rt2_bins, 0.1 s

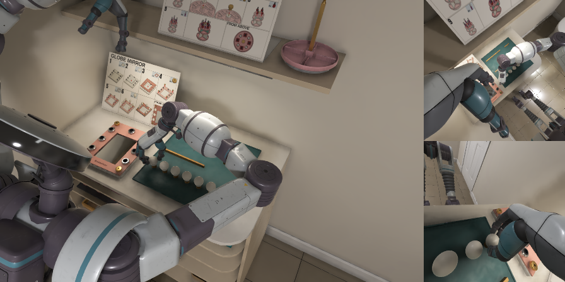R 590 55 59, 1 0 -100, -62 78 -1, 31, tips 21 32 153, 34 84 154, 9 83 154. L 574 154 588, -68 0 -74, -71 27 65, 119, tips 21 14 152, 30 -130 154, 6 -130 154. Base. Camera -89 -512 1017, 65 28 -70, 42 -91 3

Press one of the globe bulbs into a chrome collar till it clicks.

0 128 128 128 128 128 128 221 128 128 128 128 128 128 128 128 128 128 128 128 128 128 128 0 128 128 128 128 128 128 128 128 128 128 128 128
